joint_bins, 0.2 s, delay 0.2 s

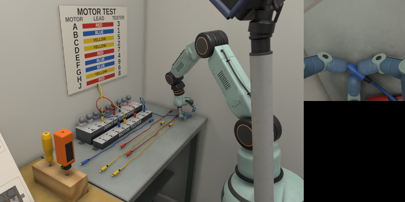R joints 30 28 96 -14 56 -54, 361 -306 3, -29 -18 -94, 79 51 -34, 15, tips 0 -19 132, 12 7 133, -12 7 133. Torso joints 136. Base. Camera -106 853 587, 48 -79 -37, -85 -53 3

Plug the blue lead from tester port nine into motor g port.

128 128 128 128 128 128 0 128 135 122 119 123 118 137 123 119 128 128 128 128
